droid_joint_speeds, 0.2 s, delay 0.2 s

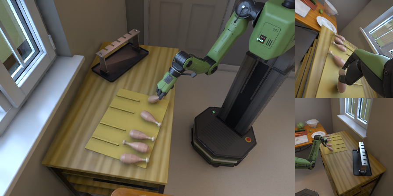R joints 29 2 101 -89 -16, 610 -187 109, 8 -21 -98, 98 20 4, 10, tips 16 29 124, 15 63 126, 7 45 65, -10 42 58. Torso joints 720. Base. Camera 1119 310 913, -41 -51 -76, -78 62 1

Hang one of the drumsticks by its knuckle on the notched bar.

[0.09, 0.03, 0.01, -0.12, 0.14, 1.00, -0.003, 0.029, -0.006, 0.002, -0.026, -0.010, 0.000, 0.000, 0.000, 0.000, 0.000, 0.000, 0.000, 0.000, 0.000, 0.00]
